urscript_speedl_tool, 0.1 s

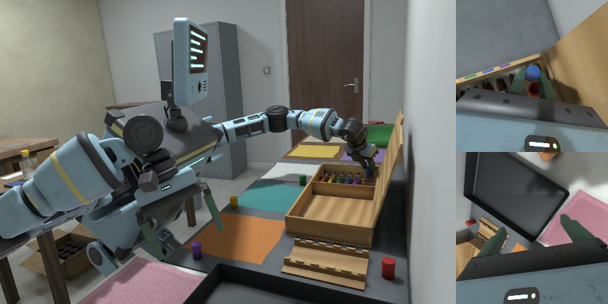R -101 294 525, 30 94 -15, -93 25 -27, 110. L 533 425 1207, 47 83 30, 53 0 -85, 27. Base. Camera 495, -2 25 97, 100 9 0

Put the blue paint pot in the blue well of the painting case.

speedl(in_tool([0.000, 0.000, 0.000, 0.00, 0.00, 0.00]), a=5) # right
rq_move(0) # right
speedl(in_tool([-0.004, 0.004, 0.009, 0.00, 0.00, 0.00]), a=5) # left
rq_move(202) # left
set_base([0.000, 0.000, 0.00])
